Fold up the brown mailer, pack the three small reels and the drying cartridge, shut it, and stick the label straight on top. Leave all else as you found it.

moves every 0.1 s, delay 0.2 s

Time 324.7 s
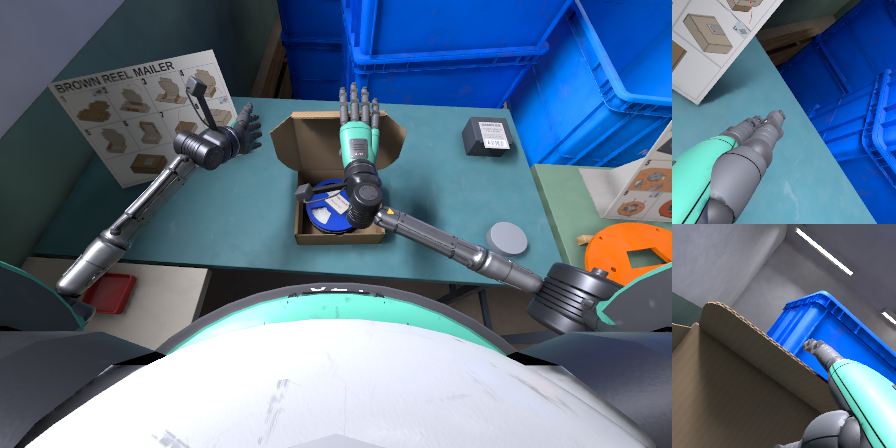C563 R508605359500570571500429570096t512524627i527644597m504653602r483645597l462623585e583588264 L463607375584526548554450432030t555396574i527356597m504346602r482355597l460377585e403584257 E500563

hold
R504499497
R517496492498500500500
R528493487496501501500
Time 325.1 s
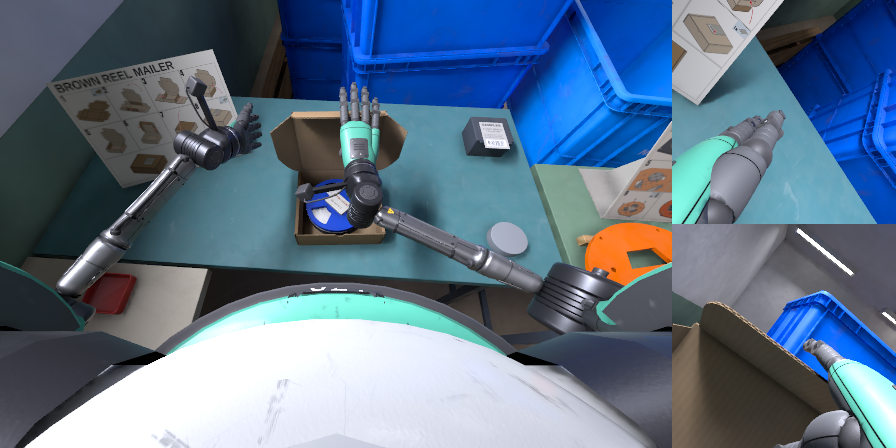C563 R508605358500570571500429570096t512524627i527644597m504653602r483645597l462623585e583588264 L463607375584526548554450432030t555396574i527356597m504346602r482355597l460377585e403584257 E500563

R533493487494502506500
R532495491493502511500
R526499499492503518500e522488490
R520501505491505523500e515491493
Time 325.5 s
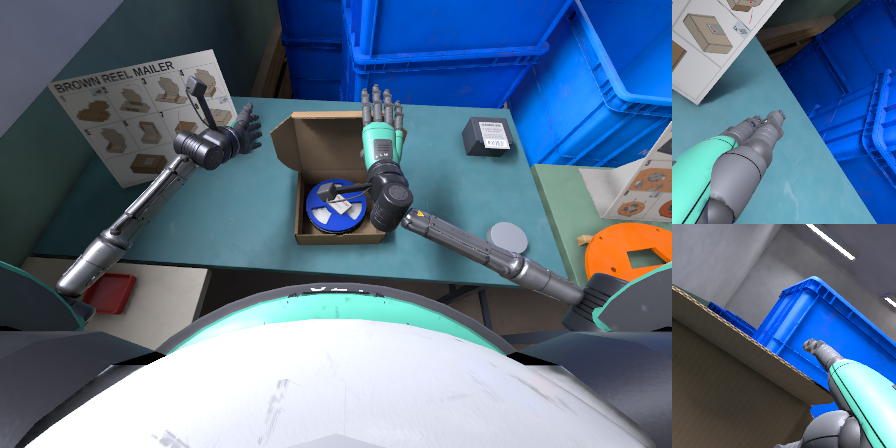C563 R519603353496575566505434575096t512524627i527644597m504653602r483645597l462623585e592585259 L463607375584526548554450432030t555396574i527356597m504346602r482355597l460377585e403584257 E500563

R517502508490506525500e511494493
R517502509490506526500e510495493
R518503508491506526500e510494492
R518503507491506525500
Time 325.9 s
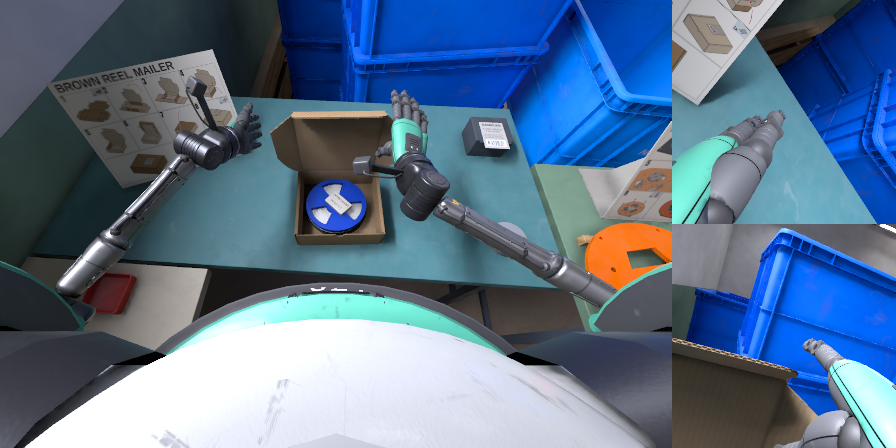C563 R527604355477578558527448581096t512524627i527644597m504653602r483645597l462623585e600581255 L463607375584526548554450432030t555396574i527356597m504346602r482355597l460377585e403584257 E500563

R518503507491505525500
R518504508491505525500
R518505508490506525500
R517504508490506525500
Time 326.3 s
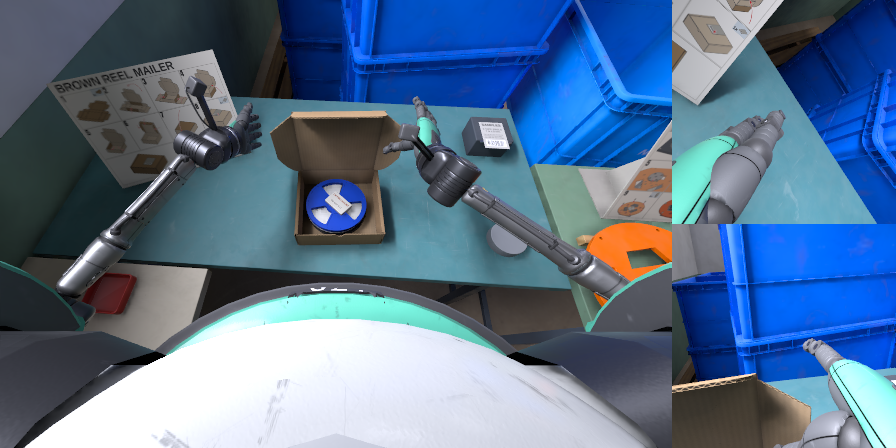C563 R534605358449570550552478583096t512524627i527644597m504653602r483645597l462623585e604578252 L463607375584526548554450432030t555396574i527356597m504346602r482355597l460377585e403584257 E500563

R517505507491505525500e509492496
R517505507491505525500e510491497
R517505507490506525500e508491498
R517505506490506525500
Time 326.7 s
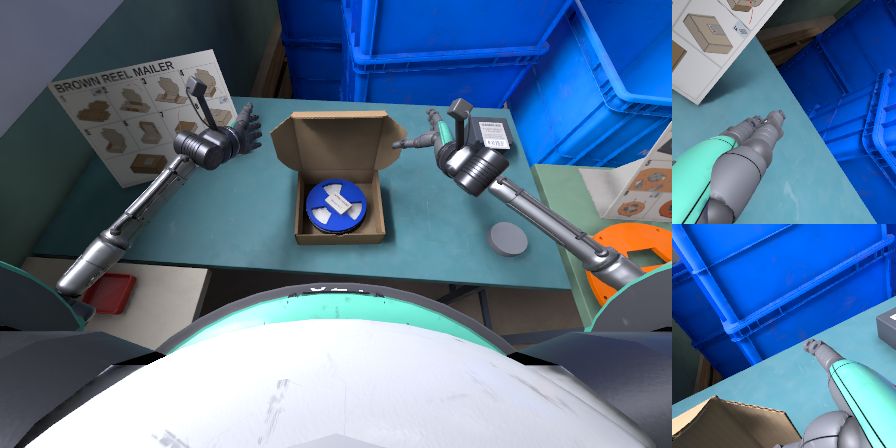C563 R541606361429553547560511579096t512524627i527644597m504653602r483645597l462623585e607575249 L463607375584526548554450432030t555396574i527356597m504346602r482355597l460377585e403583257 E500563

R517505506491505525500
R514505506492505522500
R508502504495503513500
R503500501
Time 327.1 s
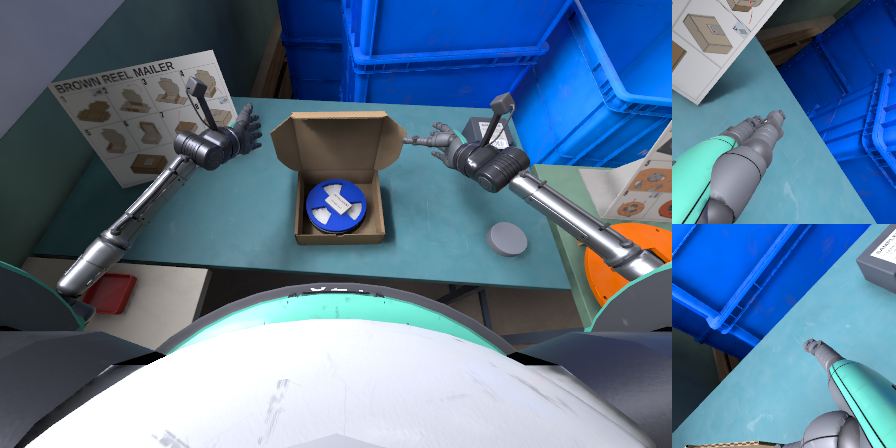C563 R547608364417530547556544570096t512524627i527644597m504653602r483645597l462623585e611572249 L463607375584526548554450432030t555396574i527356597m504346602r482355597l460377585e403584257 E500563

hold
hold
hold
hold
R499500500
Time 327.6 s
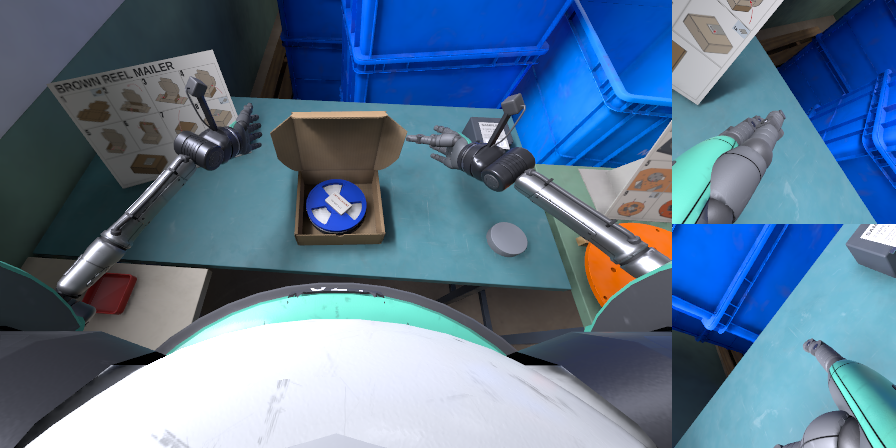C563 R549608365416526548554550568096t512524627i527644597m504653602r483645597l462623585e612570249 L463607375584526548554450432030t555396574i527356597m504346602r482355597l460377585e403584257 E500563

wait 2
Rt501499501m500500499
Rt508503501
Rt533513497
Rt552533483
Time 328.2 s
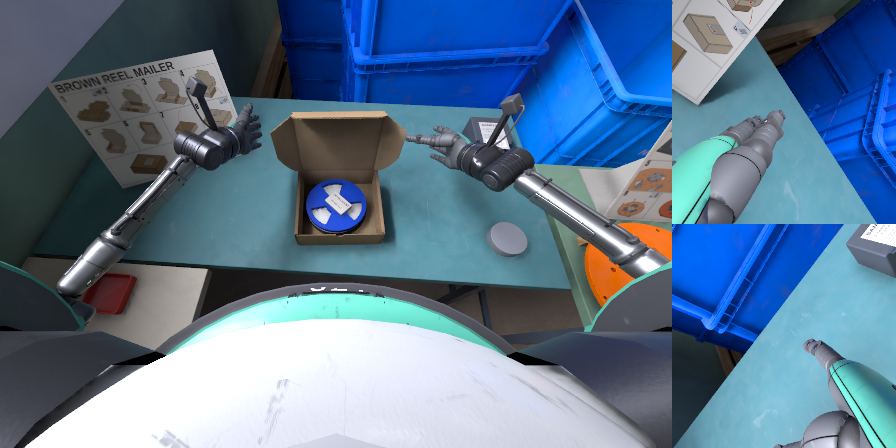C563 R548608365416526548554550568096t512524627i527644597m504653602r483645597l462623585e612570249 L463607375584526548554450432030t555396574i527356597m504346602r482355597l460377585e403584257 E500563

Rt549552465l499500500
Rt520562454
Rt497548462
Rl499500501
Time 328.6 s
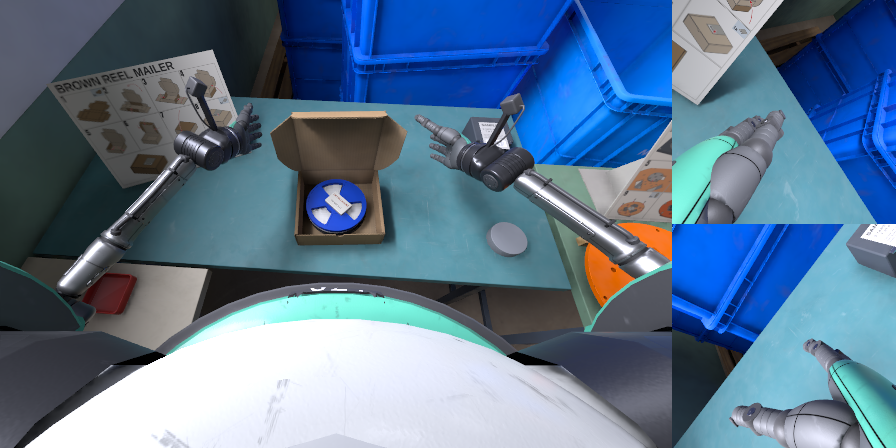C563 R548608365416526548554550568081t564553613i527644597m504653601r483645597l462623585e612570249 L463607375584526548554450432030t555396574i527356597m504346602r482355597l460377585e403584257 E500563

Rt490510493
R499500500t491505498
R488499510l500500499 L513499501
R471498523 L532499502499500500500
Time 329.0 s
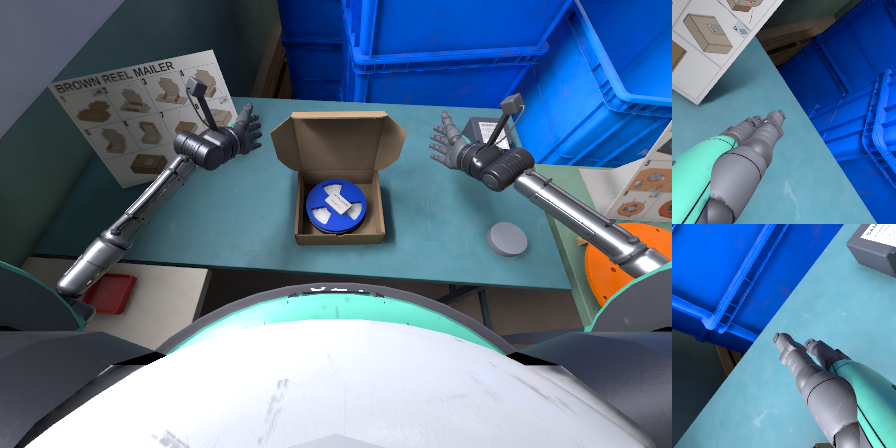C563 R548608365416526548554550568033t562601575i527644597m504653601r483645597l460624585e612570249 L463607375584526548554450432030t555396574i527356597m504346602r482355597l460377585e403584257 E500563

R462498527t499501500 L537500497
R462498523e471519525 L530501490501500500500
R467499508l499502498 L523501481502500499500
R473499491 L519501474503500499500
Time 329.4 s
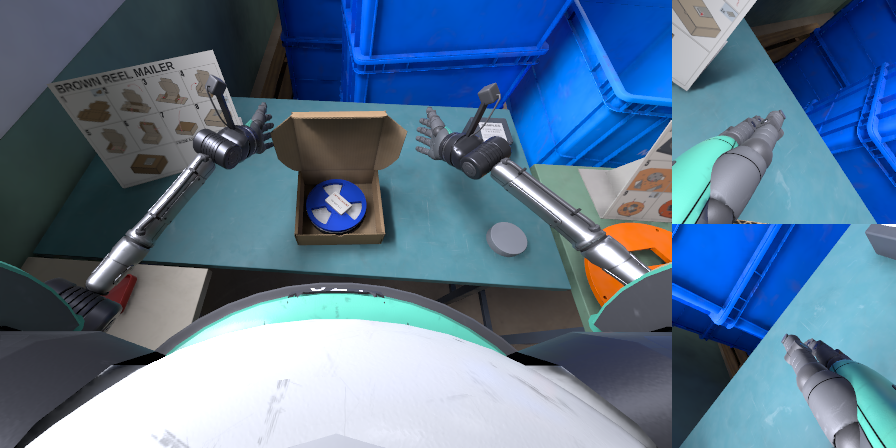C563 R538608372416525547553550568030t556604575i527644597m504653601r483645597l461622587e603577257 L473607375584527548554450433030t555396574i527356597m504346602r482355597l460377585e410588258 E500563

R479499478502500500500 L518502471503500499500e508508476
R483500473503500501500l500501498 L519503471504500499500e509508475
R483502473503500502500l500499500 L521505473504500498500e512509474
R482505473503500502500l500501499 L521508474504500498500l500501501
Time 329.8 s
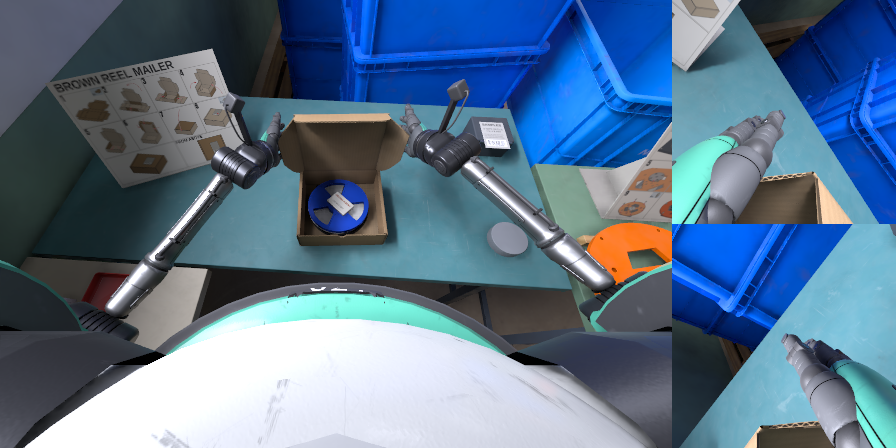C563 R526608371416526548554549568030t556604575i527644597m504653601r483645597l460623585e596583257 L482608365584524548554452431030t555396574i527356597m504346602r482355597l460377585e415592250 E500563

R481506474504500502500l500499501 L515513473506501498500
R479507475505500502500 L508518471510501498500t498499500
R484511473507500502500l500499501 L503524470513502498500
R491517470510500502500l500498502 L502527471515503500500l499502502
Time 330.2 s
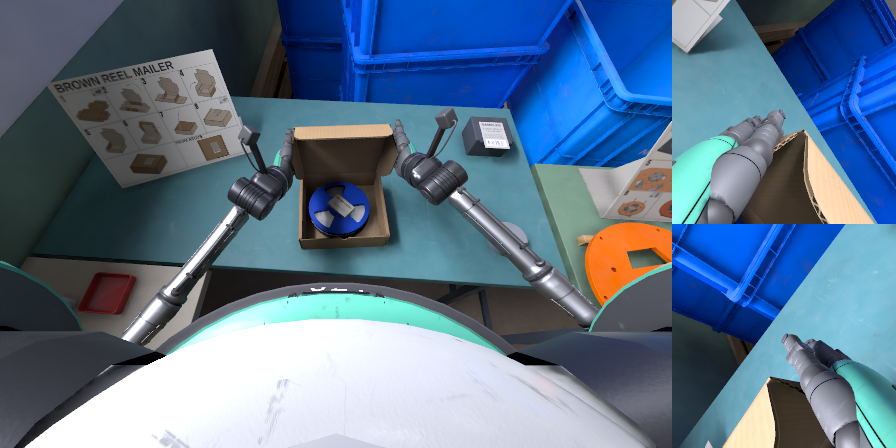C563 R519609359415522549553547571030t556604575i527644597m504653601r483645597l460624584e592588247 L489611354585520550553457427030t556397574i527356597m504346602r482355597l461376584e420595238 E500563

R496523470513498501500 L502520479511502500500t499500500
R497527473515497500500r500499501 L502510491505501499500t499500501l500502502
R497521481511497499500r499500501l499498502 Lt499500501r499502502
R497511491r499499502l499498502 Lt500500501
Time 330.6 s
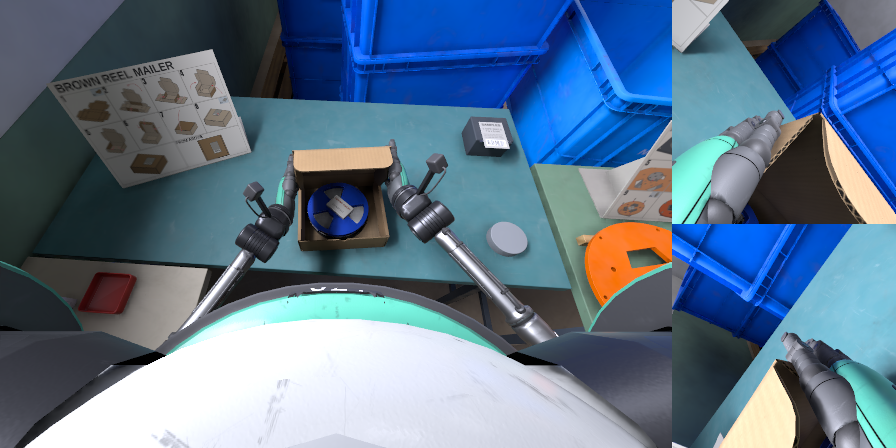C563 R515614349415515550552539576030t557604574i527644597m504653601r483645597l461624584e585593231 L490619344586512550551471419029t554396574i527356597m504346602r483353596l460377585e426596224 E500563

R498503498501500501500r499499501l499498502 Lr499503503
Rt498500502r499500500 Lt501500500l500502502
R498501500r499500500 L502501500t502501500
R498501500t499499502m500500501r500499501 Lr498503503
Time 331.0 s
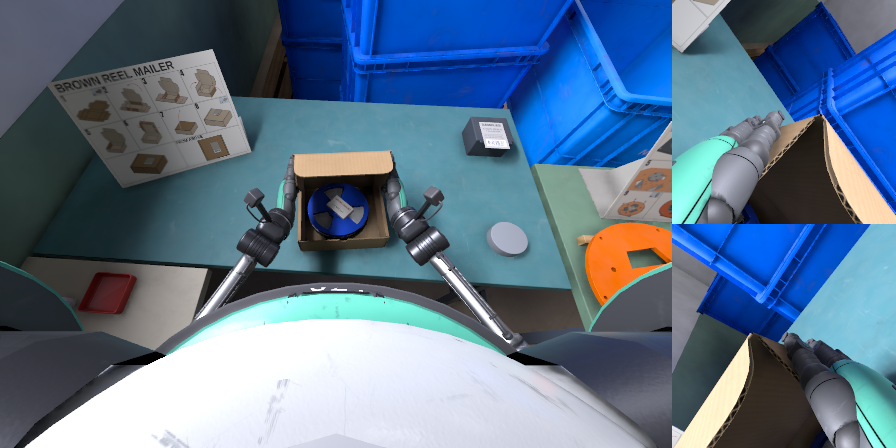C563 R515621342414510549550528582030t557604574i527644597m504653601r482645597l460622586e579594224 L490621342586510550551473419029t554396575i527356597m504346602r483354596l460377585e427596222 E500563

R500506494504495497500t497500501 L502506493504504503500
R504514486509489492500t499499501r501500500 L501513483509507508500r498503504l499502502
R506518482512485489500t498500501r500499501 L500517478511508511500t500500501r499503504l499502502
R507517482512484488500t498500502l500502499 L499517478511510512500t499500501l499500500
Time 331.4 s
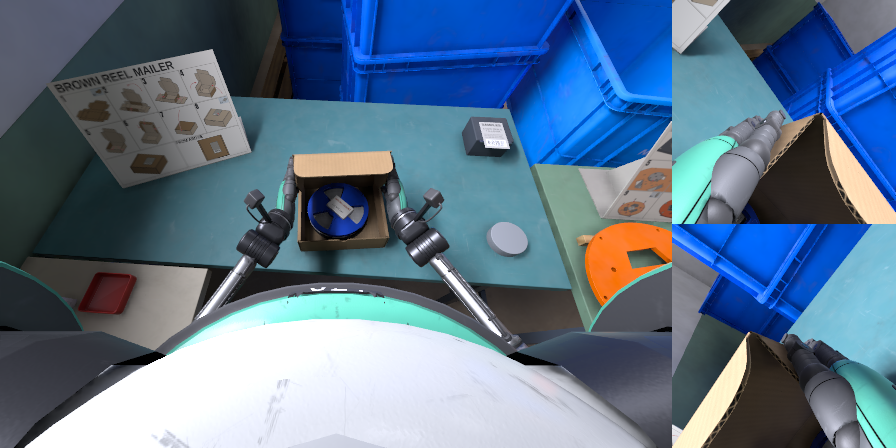C563 R516622341413510548549525584030t556604574i527644597m504654602r482645597l460621586e580594223 L490621341586511549550476417030t555396574i527356597m504346602r482355596l461378586e427596222 E500563

R507514486509484486500t501499502m500500499 L497515483508512514500l500498498
R506512491506484483500t499499503 L495513489504514517500t500501502
R506510494504484481500t501497504r500501499l500501499 L493511493502516519500t501502503
R506509494503484480500t502497504l500501498 L492509494501516519500t502502503r501500500
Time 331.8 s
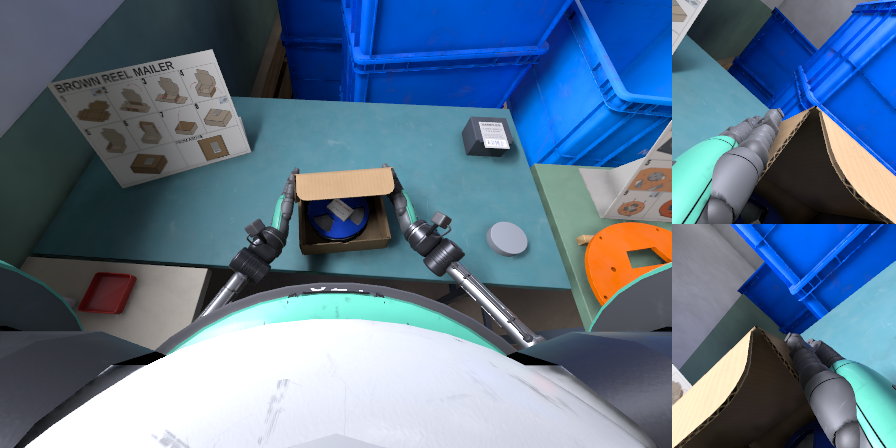C563 R519629334407520531532503595028t553606573i527644597m504653602r482644598l460623586e589590226 L488628333589521540541497409028t554395572i527356597m504346602r481356598l460379587e421593219 E500563

R505509494502483479500 L492509494500516520500t502504505r501498498
R505508494502483479500t504495507m500500501 L493508494500516521500t503504506
R504507494502482479500t505493509l500501499 L493507495499517521500t501505507
R503506494501482479500 L494506496499517521500
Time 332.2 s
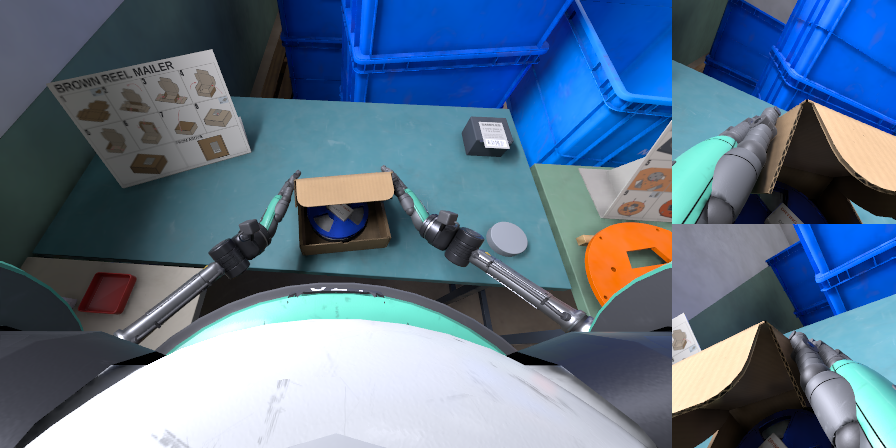C563 R524632332410540517515493599026t552607570i527644597m504654601r482645597l460623585e604580236 L484632330588541525524506403027t554393570i527356597m504346602r482357600l460378585e402586230 E500563

R505505496501484479500t506493507l500502498 L493504498499515520500t503504505r500500499
R504504496501486481500t509493505m500500499l500502498 L495504497499514518500t504504505
R502504495501486483500t511493504 L496504497499513517500t505505505
R500504495500486484500t514493503m500500499 L498503497499513516500t506505504
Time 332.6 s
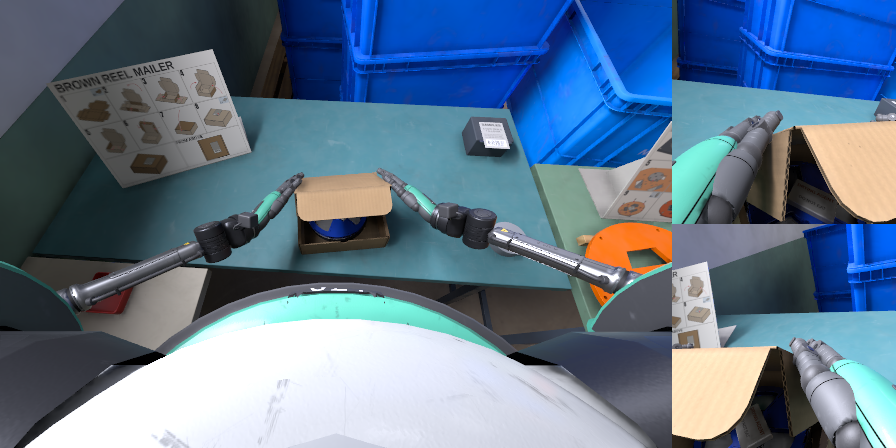C563 R529635331424565500490489599028t547606575i527644597m504654602r482645597l460623585e615565251 L479635328575566507500510401028t552395574i527356597m504346602r482355598l460378585e387571248 E500563

R500504495500487484500t516493503 L499503498499512516500t507506504
R509503500501490484500t509496501l500499500 L492501501499510516500t506504501
R507500499501490485500t507497500l500499501 L494498499499510515500t504502500
R504498498500489485500l500499501 L496496499498511514500t503499497e502475526
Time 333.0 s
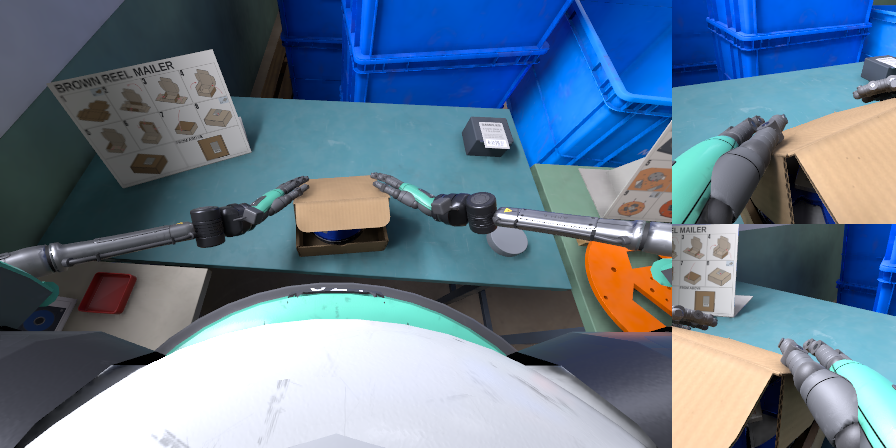C563 R530636329438578490474491596033t556600578i527644597m504653601r482645597l460624584e617551267 L477636326562578497484509402032t554398578i527356597m504346602r482355597l460378585e383559262 E500563

R504497498499489485500t503499499 L498495499497511514500t499496496
R504497499499492488500t502500498 L498495499498508511500
R503497500499494491500t500502498 L498496500499505508500t497497498
R502498500499496493500t497504498e488482514 L499497500499504506500
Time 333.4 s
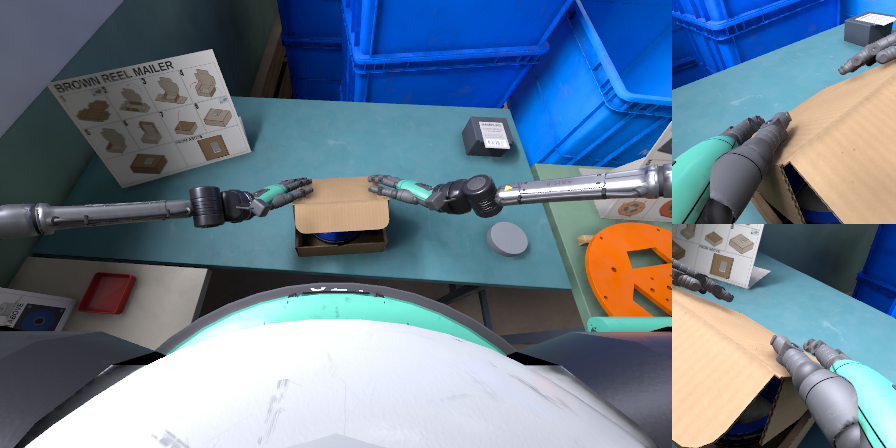C563 R533635329459590482458499591036t564597578i527644597m504653601r482645597l460623585e612534282 L475635326541590486467500406032t559399576i527356597m504346602r482355597l460378585e384548273 E500563

R501498500500496494500t495504497 L500497500499505505500
R501498500500496494500t492505498 L500497499499505506500
R500497501500496494500e495493505 L500497500499504506500
R500497500499495495500t496502500e499497502 L501498500499504505500t501500500
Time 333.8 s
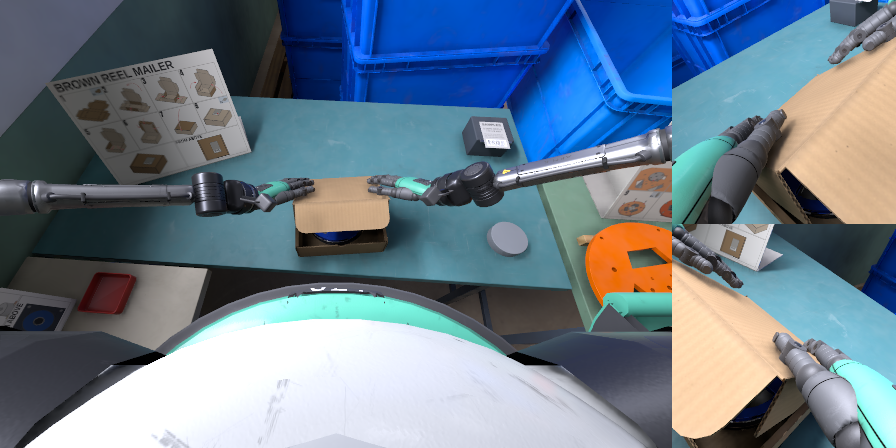C563 R534634328471593479452504588034t563600575i527644597m504653601r482645597l460623585e607525288 L474634325531593482460495408030t556396574i527356597m504346602r482355597l460378585e386544277 E500563

R498497499498494496500t498501500e494496504 L501498501498505503500
R497498500497493497500 L502497501497506502500
R497497502497493498500 L503496502496507502500t497499500
R496497502497493499500t501499500 L503497503496506501500t496499500
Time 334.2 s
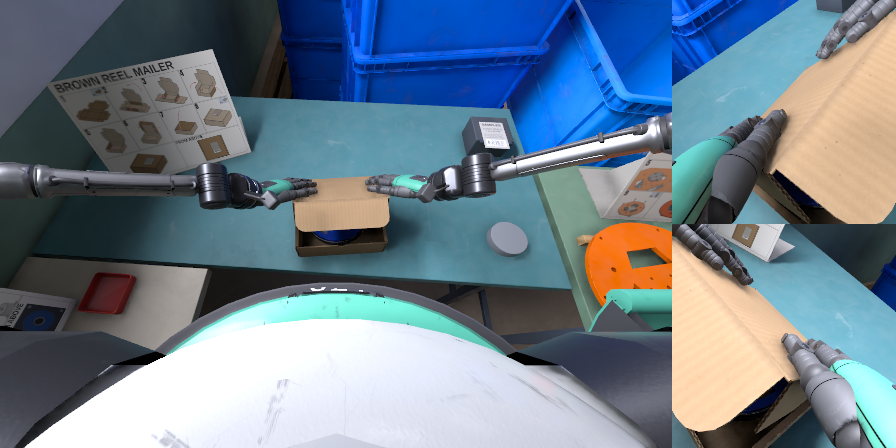C563 R534633328479595476447510584030t556604574i527644597m504653601r482645597l460623585e605523290 L474633325523595478455490411030t557397574i527356597m504346602r482355597l460378585e387540281 E500563

R495497502496493499500e503508499 L503497502496506501500t497499500
R496497501496493499500t499500500e504513496 L503495502496507502500t501500500e508491510
R495497501495491498500t499500500e504518496 L501486503495508502500e505489507
R494498501495490498500t499500500i500499501e502520497 L500478505493508501500e501491503
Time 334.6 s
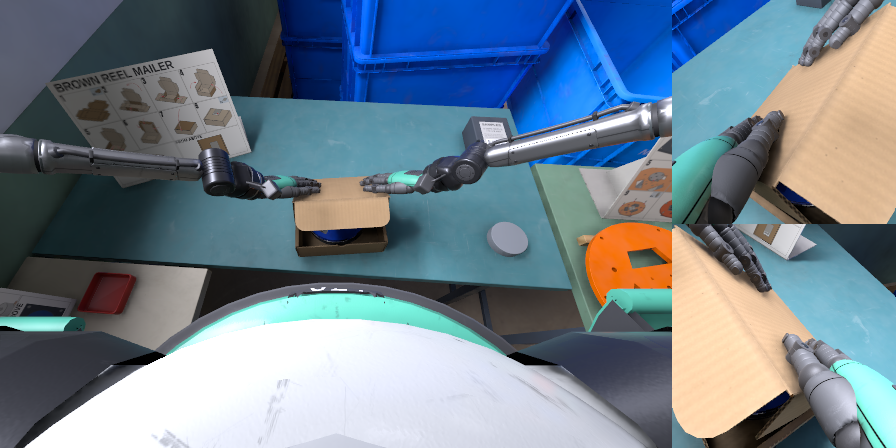C563 R533632329484594469439515578030t556604574i527644596m504653601r482645597l460623585e604524291 L475632325519594471447484417029t553395574i527356597m504346602r482355597l460378585e391535287 E500563

R495500500m501499502e501515498 L502476513492501501500t501500500e502495503
R498501499498498500500m501499502 L506480521492492503500
Ri500498502m501499502 L514491530492485505500
Rt500501500 L522500537491482506500
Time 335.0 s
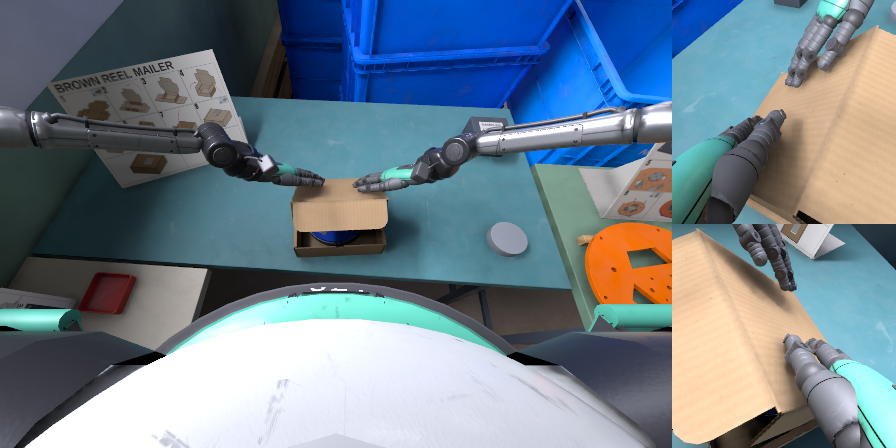C563 R531631329490592462431521569031t555604574i526644596m504654601r482645597l460623585e605531290 L475624328514591461441476423030t556396574i527356597m504346602r482355597l460378585e393532289 E500563

Ri501498503 L525505539490480506500t498499500
Rm501498502 L525505540490479507500
L524505540491479507500e549505524
Rt501499500 L524504540492480507500t501500500
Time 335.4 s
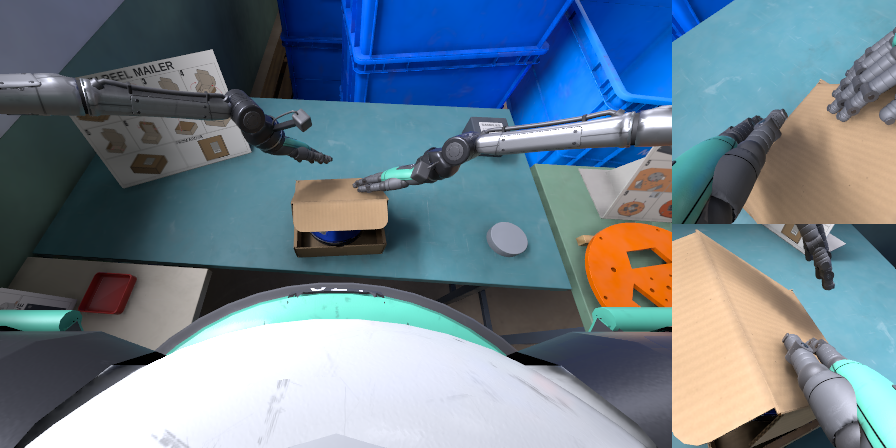C563 R531631329489592462431521569030t556604574i526644596m504654601r482645597l460623585e605532289 L483623342518586452464460416030t557396574i527356597m504346602r482355597l460378585e406533299 E500563

Ri500499502 L523504540492480507500
Rt500500501 L522504535492481506500
Rm500498502 L514502520496489504500t499500500
Ri500498503 L504501506
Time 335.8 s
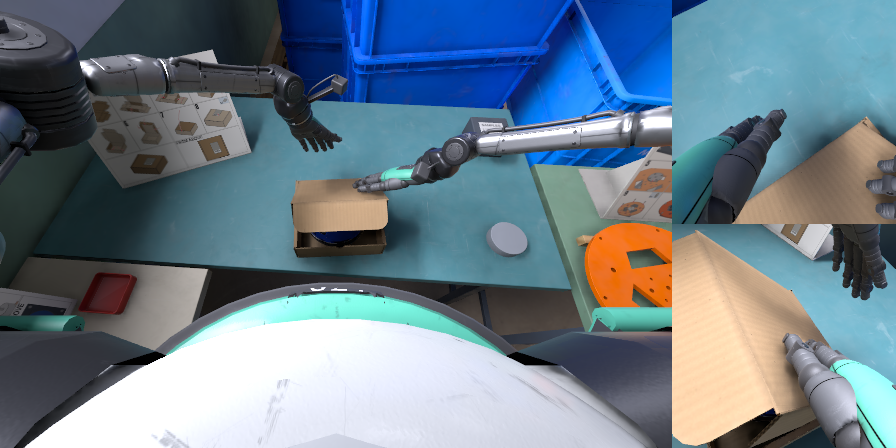C563 R531632329489592462431521569030t556604574i527644596m505654601r482645597l460623585e605532289 L494625359525580445494445417030t557396574i527356597m504346602r482355597l460378585e428537307 E500563

L498500501501499500500
Ri500498501
Lt501500500
Ri501499500 Lt511509506i499506506m500503503r500500501
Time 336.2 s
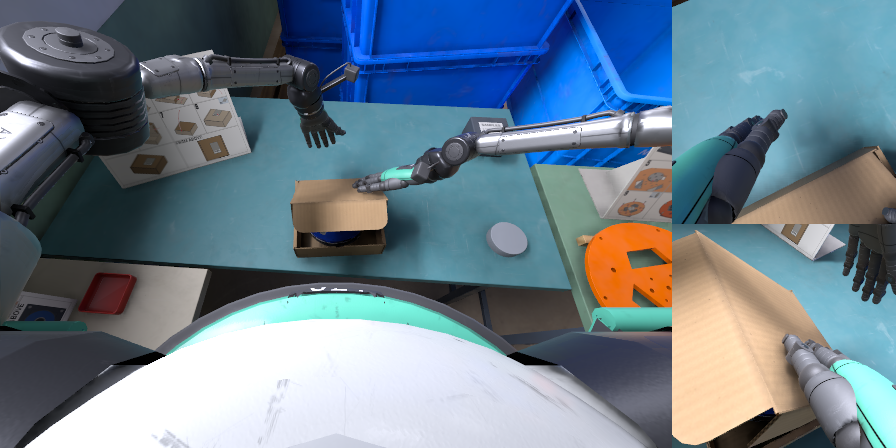C563 R531632329489592462431520569030t555604575i527644597m504653602r482645597l460623585e605532289 L498625364528578445504441419030t557397574i527356597m504346602r482355597l460378585e436540308 E500563

Ri501498502 Lt523536522i497517516m500513511r501506507l501501502
Ri500497503 Lt512565540i495525521m500527519r503515513l504506507
Ri500497503 Lt477587545i495531521m500538519r504529520l509513514
Ri500497503m500498503 Lt445583530m500533512r504524515l510515513
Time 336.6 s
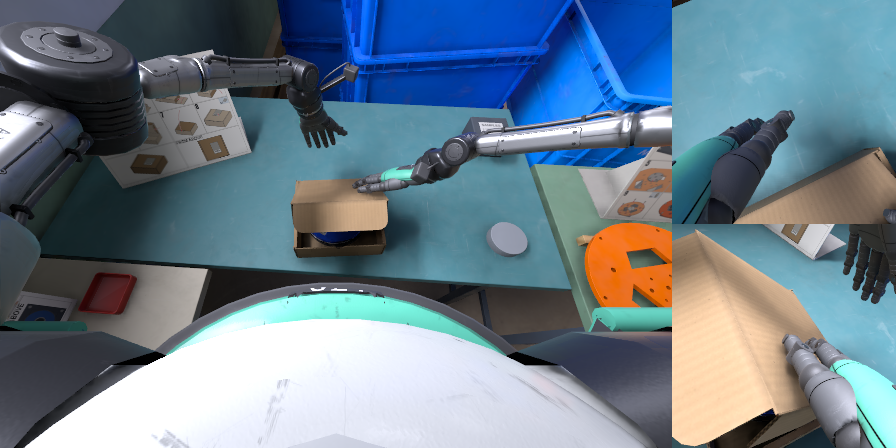C563 R531632329489592462431521569030t555604575i527644596m504654601r482645597l460623585e605532289 L498625364529578445504442419032t562400577i526360600m504348603r482355597l460378585e436540308 E500563

Ri500497503 Lt446557512m500521505r502517509l507510509
Lt469530498r502513505l503504503
R500501499i500497503m500498502 Lt490512497l501503502
Rm500499501 L500503498t494504498l501502502
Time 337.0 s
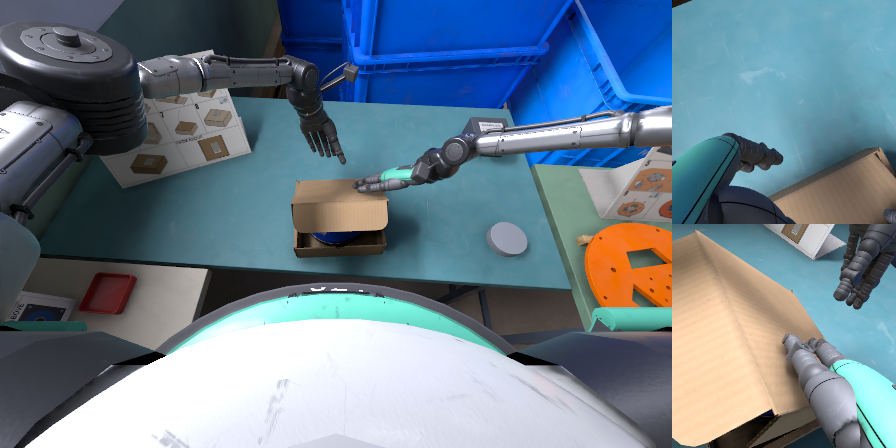C563 R531632329489592462431521569030t555604575i527643596m505654602r482645597l460623585e605532289 L498625364529578445504442419093t530501626i521395624m504391625r487385618l470392600e436540308 E500563

L499516494500501500500t495501500
Ri500498503m499498502 L498528489t496500500
L499533487500501500500
L499531488501501500500e502512497
